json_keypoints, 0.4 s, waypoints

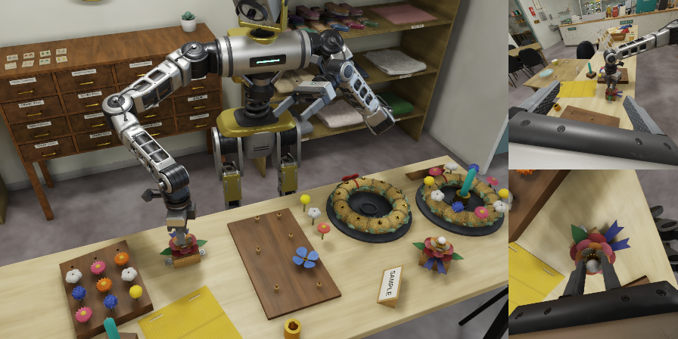R 473 -343 93, 0 0 -100, -97 25 0, 27. L 387 -12 391, 47 -83 -29, -86 -36 -37, 110. Base. Camera 1310 -348 975, -76 19 -62, 24 97 0
{"right": {"points": [472.9, -342.6, 212.8, 495.3, -349.0, 92.8, 450.0, -337.3, 92.8]}, "left": {"points": [330.9, 87.9, 426.2, 331.1, -35.3, 367.4, 443.0, 10.8, 414.9]}, "base": [0.0, 0.0, 0.000]}

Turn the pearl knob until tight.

{"right": {"points": [473.2, -342.8, 213.0, 491.6, -329.5, 92.8, 454.0, -357.4, 93.1]}, "left": {"points": [330.9, 88.2, 426.2, 331.2, -35.0, 367.5, 443.0, 11.2, 415.0]}, "base": [0.1, 0.0, 0.000]}
